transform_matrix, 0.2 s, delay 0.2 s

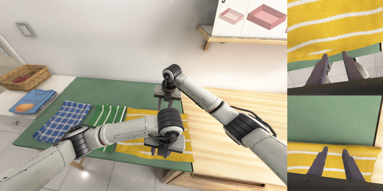R 539 -121 836, 5 -1 -100, -20 -98 0, 41. L 296 -68 837, 0 0 -100, -20 -98 0, 41. Base. Head 0 45. Camera 152 0 1339, 71 0 -71, 0 -100 0
right matrix: 0.978 -0.203 0.046 0.539 -0.203 -0.979 -0.013 -0.121 0.048 0.003 -0.999 0.836; gripper: 0.041
left matrix: 0.979 -0.204 0.000 0.296 -0.204 -0.979 -0.001 -0.068 0.000 0.001 -1.000 0.837; gripper: 0.041
base: 0.000 0.000 0.000
head: 0.001 0.787

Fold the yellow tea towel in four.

right matrix: 0.978 -0.203 0.048 0.539 -0.203 -0.979 -0.014 -0.121 0.050 0.004 -0.999 0.837
left matrix: 0.979 -0.204 0.000 0.295 -0.204 -0.979 -0.001 -0.068 0.000 0.001 -1.000 0.837
base: 0.001 0.000 0.078
head: 0.001 0.786
